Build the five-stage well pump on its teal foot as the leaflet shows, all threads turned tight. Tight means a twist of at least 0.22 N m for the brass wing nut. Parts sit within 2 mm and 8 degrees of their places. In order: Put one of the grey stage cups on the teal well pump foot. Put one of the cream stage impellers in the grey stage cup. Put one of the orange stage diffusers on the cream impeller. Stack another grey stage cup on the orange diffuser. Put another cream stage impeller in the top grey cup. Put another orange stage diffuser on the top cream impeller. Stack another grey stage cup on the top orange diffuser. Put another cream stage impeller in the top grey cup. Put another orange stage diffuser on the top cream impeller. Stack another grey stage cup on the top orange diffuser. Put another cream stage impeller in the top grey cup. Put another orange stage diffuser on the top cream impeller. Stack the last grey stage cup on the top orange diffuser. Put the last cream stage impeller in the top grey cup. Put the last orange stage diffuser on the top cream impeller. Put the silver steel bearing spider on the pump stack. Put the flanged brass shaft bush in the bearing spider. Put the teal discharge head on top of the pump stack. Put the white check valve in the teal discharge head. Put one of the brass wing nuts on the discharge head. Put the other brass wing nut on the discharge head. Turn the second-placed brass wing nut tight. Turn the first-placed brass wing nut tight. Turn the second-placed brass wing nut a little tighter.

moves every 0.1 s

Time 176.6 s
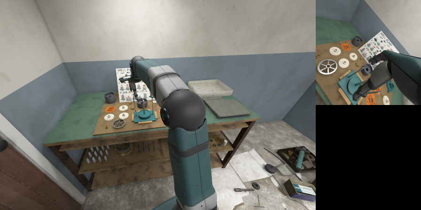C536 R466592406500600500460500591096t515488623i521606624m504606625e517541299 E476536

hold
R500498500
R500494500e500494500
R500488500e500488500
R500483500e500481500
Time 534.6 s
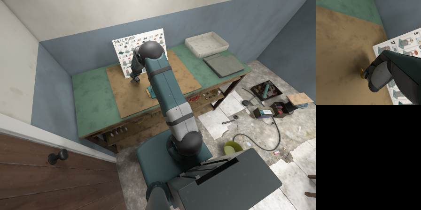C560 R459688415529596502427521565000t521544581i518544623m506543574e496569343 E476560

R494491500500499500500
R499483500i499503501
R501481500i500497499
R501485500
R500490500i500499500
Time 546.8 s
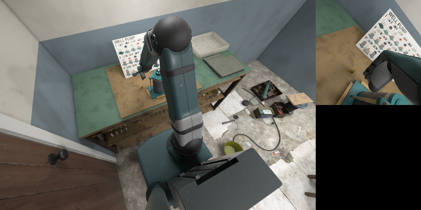C560 R474662399506599491459510591000t521544580i518548624m506543574e510541322 E476560

R481540513496501500500
R485536510497501500500
R492526505
R497516501
R499507500
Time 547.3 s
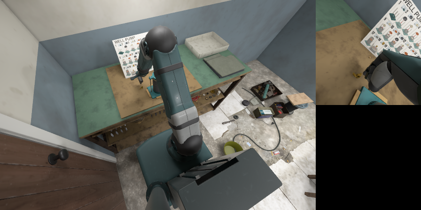C560 R469677402506599487460514591000t521544580i518548625m506543574e504552333 E476560

R500504500500500500500
hold
R500501500
hold
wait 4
R496500498502499501500
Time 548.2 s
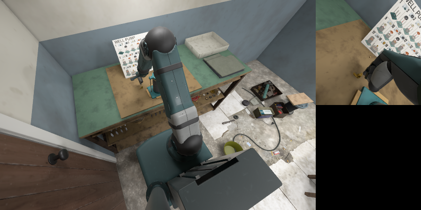C560 R469677402506599487460514590000t521544580i518548625m506543574e504553333 E476560

R492500495505497502500
R487501492510495503500
R485503490513494505500
R487504491516495506500
R491504493517495506500
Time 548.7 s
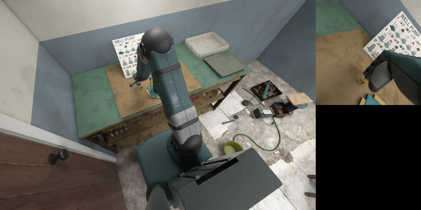C560 R463678400499600506453495588000t521544580i518548625m506543574e501552331 E476560

R498503496518497507500
R504504499518499507500
R511504502517500506500
R515504505516501505500
R513502505512502504500
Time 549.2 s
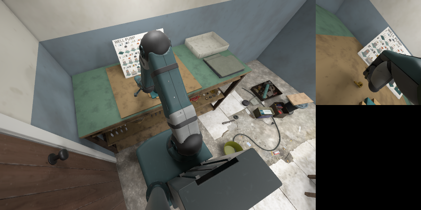C560 R464680400490594533452466581000t521544580i518548625m506543574e500557336 E476560

R509502504508501502500
R506501502504501501500
R504501502502501501500
R502500501
hold
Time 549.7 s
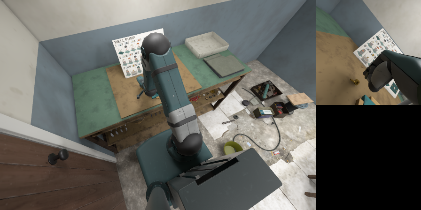C560 R468680402487590543455456578000t521544580i518548625m506543574e501560338 E476560

hold
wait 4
R500507500
R500513500
R500516501
R501514500
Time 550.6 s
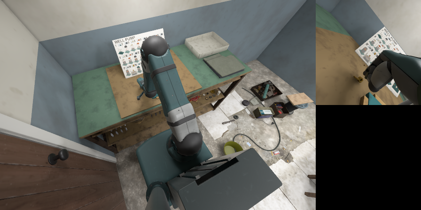C560 R468685402487590543455457578000t521544580i518548625m506543574e500563340 E476560

R501511500
R501507500
R502503499
R504501497
R505501497500500500500
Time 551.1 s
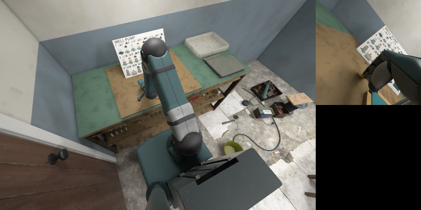C560 R469687402488589543456456578000t521544580i517549625m506543574e499566342 E476560

R505501497500501500500
R505500497
R505500497i499499500
R505500497
R505500497500501500500
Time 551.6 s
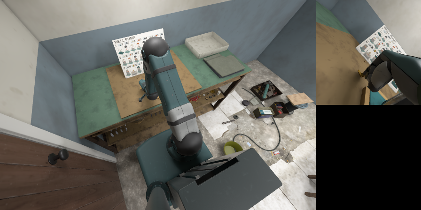C560 R471687400488589543456456579000t521544580i517549625m506543574e500565342 E476560

R506501497i500498499
R506502497
R505502497i500497499
R505503497500501500500
R505501498
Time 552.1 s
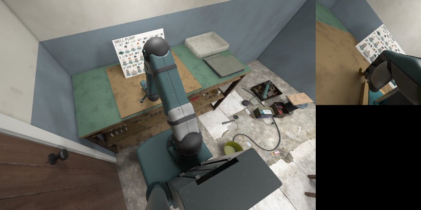C560 R474688399488589543458456579000t521544580i517546624m506543574e501566342 E476560

R504500498i500499500
R503498499i500501500
R503497499i500502501
R502496499i500502501
R502495498500500500500i500502501
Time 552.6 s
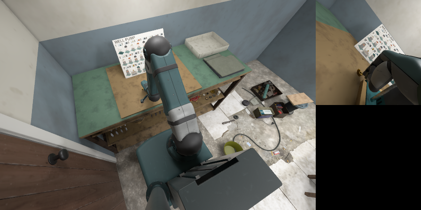C560 R476686398489589544458456579000t521544580i518547624m506543574e502565342 E476560

R501491499
R501485500
R500484500
R500486500
R500491500
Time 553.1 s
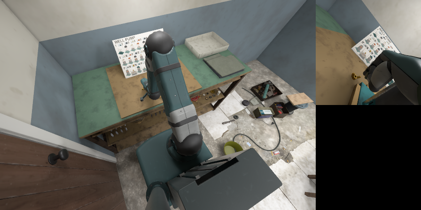C560 R476680398489589544458456579000t521544580i518547624m506543574e503559338 E476560

R500494500
hold
R500499500
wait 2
R498504502499499498500
R495508504498497496500
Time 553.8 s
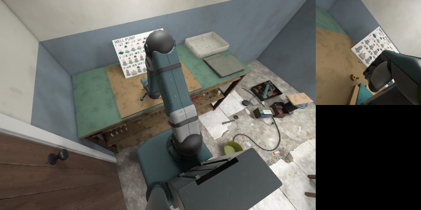C560 R476679398490590543457457579000t521544580i518547624m506543574e504558338 E476560

R492513505498496494500
R492516504498496494500
R495516503499497496500
R498514501
R499511499
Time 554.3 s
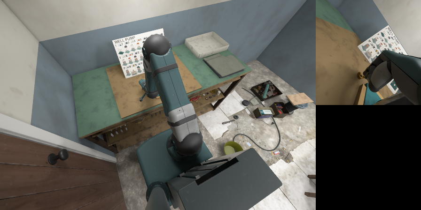C560 R473686400494591541450462578000t521544580i518547624m506543574e501563340 E476560

R498508499
R495504497500499500500
R491501494500498499500
R488501491500497499500i499500500
R487501491500497500500
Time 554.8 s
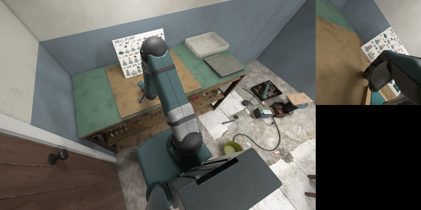C560 R470689398493591541448462576000t521544580i517548625m506543574e499564341 E476560

R487501491499497500500
R486500491500497500500
R486501490500496500500
R487500491500497500500
R489499492500497500500
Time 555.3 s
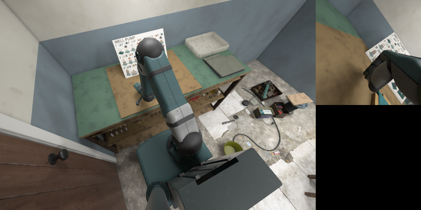C560 R463689393491591540443462573000t521544580i517548625m506543574e495564339 E476560

R491497494500498500500
R495490497
R498482499
R500481500
R501485500
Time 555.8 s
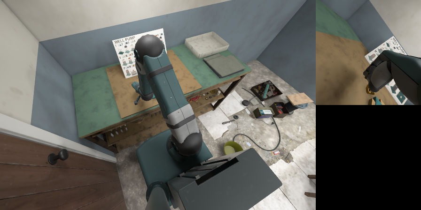C560 R461683391490591540442462572000t521544580i517548625m506543574e495559335 E476560

R501491500
R500495500
R500496501
hold
hold
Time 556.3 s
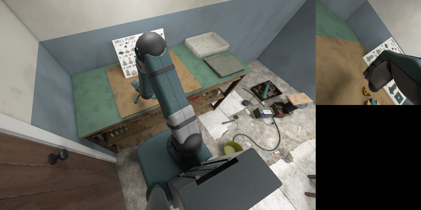C560 R461680392490591540442462572000t521544580i517548625m506543574e497557333 E476560

hold
R506502504500502500500
R514504508500504500500
R522505513500505500500
R526506515500506500500
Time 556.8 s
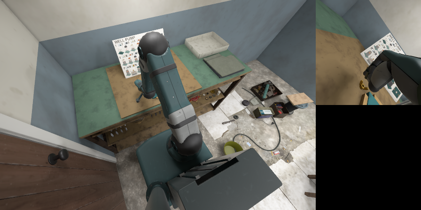C560 R467682395493591540446462575000t521544580i517548625m506543574e499558335 E476560

R523509513500506500500
R517513509500504500500
R509514506
R504512502
R501508501
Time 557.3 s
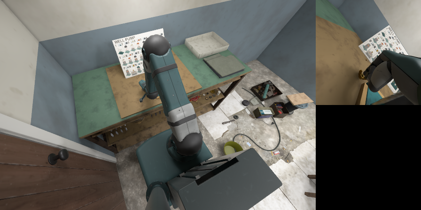C560 R473688399495591540450463578000t521544580i517548625m506543574e501563340 E476560

R501506500
R501504500
hold
R500502500
hold
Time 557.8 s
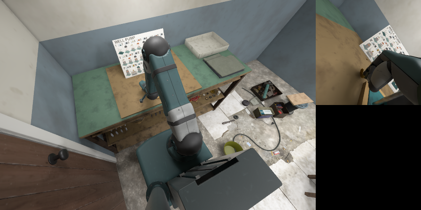C560 R473689399495591541450462578000t521544580i517548625m506543574e501564342 E476560

hold
Ri500499500
hold
hold
R499502499
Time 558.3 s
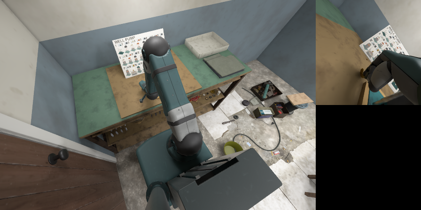C560 R473689399494591541450462578000t521544580i517549625m506543574e501564342 E476560

R497502497
R493502496500498500500
R490502494i500497499
R487502494499497500500
R487502494499497500500
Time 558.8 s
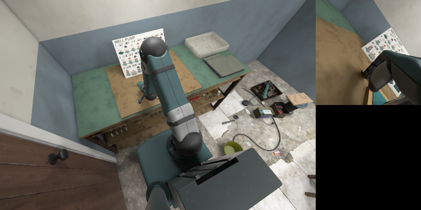C560 R469689397493591540447462576000t521544580i517548625m506543574e499564341 E476560

R487502494500497500500i501497499
R487501494500497500500
R486501494500497500500
R487500495500497500500i499502501
R489500495500497500500
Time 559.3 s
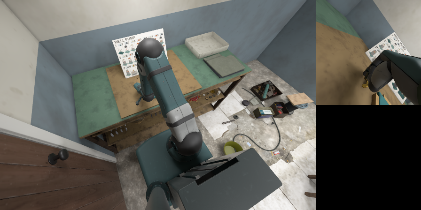C560 R463689394491591540443462573000t521544580i517547624m506543574e495565339 E476560

R492500496
R495500498
R497500499
hold
R499500499
hold
